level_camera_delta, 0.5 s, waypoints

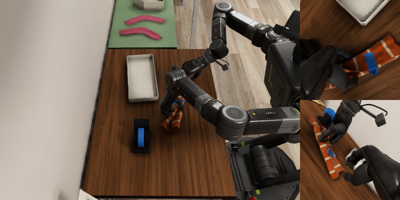R 164 986 1014, -31 95 -7, -86 -31 -40, 16, tips 15 31 124, 24 62 125, 6 61 126, -10 41 66, -21 40 60. L 110 1034 877, 52 85 -4, 85 -52 -6, 42, tips 15 -18 124, 23 -75 125, 6 -75 125, -10 -41 59, -22 -41 54. Base. Camera 1078, -1 74 68, 100 1 0

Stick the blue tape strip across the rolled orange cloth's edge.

R503503514500491495496t500503500i500498500m500499499r500499500l500499500 L503508499503500533486t500495499i500502500m500503499r500500500l501501501 B500500500
